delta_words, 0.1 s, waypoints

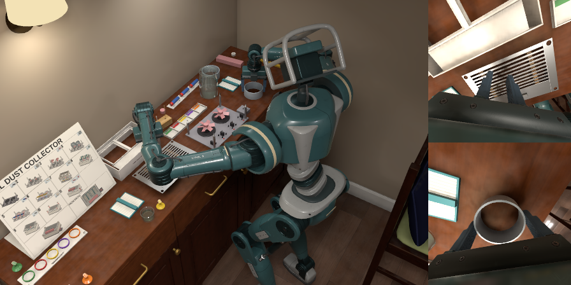R 147 1328 1742, 0 100 0, 100 0 -7, 92. L -300 1267 1276, 0 100 0, 95 0 30, 29. Base. Camera 1359, -2 70 72, 100 4 0

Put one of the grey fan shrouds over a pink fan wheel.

R right 0 tipaway 0 close 12 L right 0 B500500500
